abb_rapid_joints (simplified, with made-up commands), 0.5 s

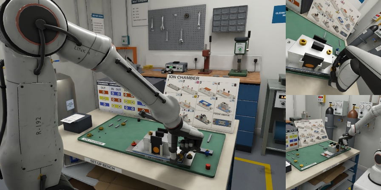R joints 25 -1 131 10 15 -20, 530 -186 26, 0 1 -100, 93 -36 0, 7, tips 22 46 155, 25 84 156, 9 64 89, -14 60 80, -31 59 72. Torso joints 439. Base. Camera -169 -343 491, 88 40 -27, 40 -91 -3
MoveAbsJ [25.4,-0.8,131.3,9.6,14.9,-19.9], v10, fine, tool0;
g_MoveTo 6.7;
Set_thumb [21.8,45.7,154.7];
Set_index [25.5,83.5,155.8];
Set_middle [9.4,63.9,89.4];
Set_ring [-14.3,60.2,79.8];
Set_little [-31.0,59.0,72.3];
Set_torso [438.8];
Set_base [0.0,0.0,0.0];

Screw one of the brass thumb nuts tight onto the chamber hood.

MoveAbsJ [23.3,-1.2,131.6,-12.2,14.5,7.6], v200, fine, tool0;
g_MoveTo 0.0;
Set_thumb [26.2,61.2,148.1];
Set_index [27.6,71.5,150.2];
Set_middle [9.4,63.8,88.6];
Set_ring [-14.3,61.6,79.0];
Set_little [-30.4,58.9,72.1];
